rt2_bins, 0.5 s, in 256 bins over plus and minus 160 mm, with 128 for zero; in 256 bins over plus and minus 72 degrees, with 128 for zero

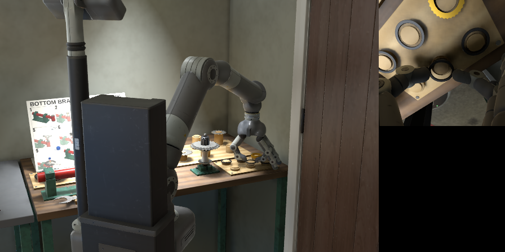R 670 -137 27, 0 -1 -100, 4 -100 1, 35, tips 0 -31 158, 30 107 171, 0 27 160, -30 103 173. Base. Camera -1137 -600 683, 89 36 -26, 37 -93 -1

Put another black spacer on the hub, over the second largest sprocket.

0 110 159 181 128 128 128 221 128 127 128 128 133 125 128 129 128 128 129 127 128 128 128
